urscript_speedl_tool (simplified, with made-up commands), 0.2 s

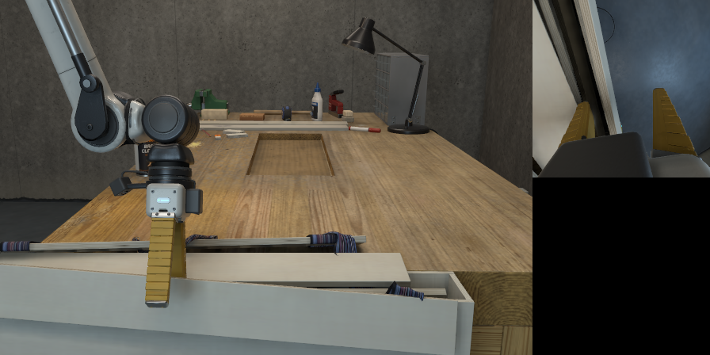R -144 370 741, -1 95 -31, -3 -31 -95, 108. Camera 478, 0 24 97, 100 0 0

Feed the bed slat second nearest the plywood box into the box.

speedl(in_tool([0.000, -0.092, -0.029, 0.00, 0.00, 0.00]), a=5)
rq_move(0)
